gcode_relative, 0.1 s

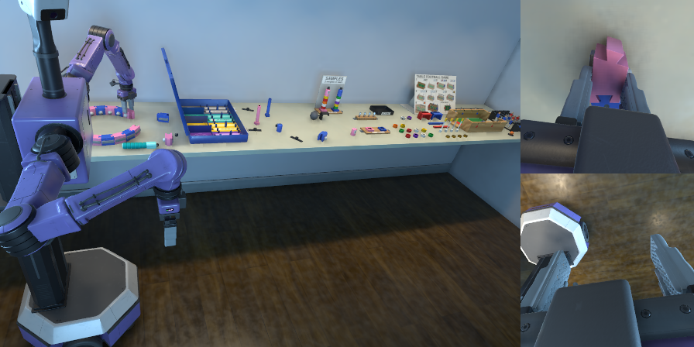R 350 -481 250, 0 0 -100, 0 -100 0, 94. L 264 705 48, 0 0 -100, -75 -66 0, 34. Base. Camera 275 -1187 937, 34 75 -56, 94 -32 14

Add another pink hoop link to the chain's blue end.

T2 G91 G1 X0.0 Y0.2 Z-0.4 A0.0 B0.0 C0.0 S1.1
